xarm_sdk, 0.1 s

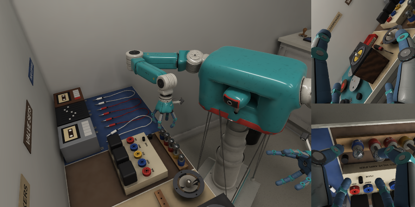R 366 -246 120, 19 3 -98, 94 29 19, 77, tips 0 -50 123, 41 0 123, 0 41 123, -41 0 123. L 376 256 197, 72 -69 -7, -69 -71 -11, 126, tips 0 73 123, 73 0 123, 0 -73 123, -73 0 123. Base. Camera 942 218 783, -61 -53 -59, -63 77 -5
right.set_servo_cartesian([366.0, -246.0, 119.6, 169.2, 1.8, 107.1])
right.set_gripper_position(520)
right.move_thumb(0.0, -49.5, 123.0)
right.move_index(40.9, 0.0, 123.2)
right.move_middle(0.0, 41.0, 123.2)
right.move_ring(-40.9, 0.0, 123.2)
left.set_servo_cartesian([376.2, 255.9, 196.9, -121.9, -82.4, -102.1])
left.set_gripper_position(850)
left.move_thumb(0.0, 72.7, 123.1)
left.move_index(72.8, 0.0, 123.1)
left.move_middle(0.0, -72.8, 123.1)
left.move_ring(-72.8, 0.0, 123.1)
base.move(0.0, 0.0, 0.0)

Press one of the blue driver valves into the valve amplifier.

right.set_servo_cartesian([367.3, -249.0, 118.9, 169.1, 1.9, 107.1])
right.set_gripper_position(426)
right.move_thumb(0.0, -40.5, 123.0)
right.move_index(35.9, 0.0, 123.2)
right.move_middle(0.0, 36.0, 123.2)
right.move_ring(-35.9, 0.0, 123.2)
left.set_servo_cartesian([376.4, 256.0, 196.7, -121.7, -82.4, -102.3])
base.move(-0.2, 0.0, 0.0)
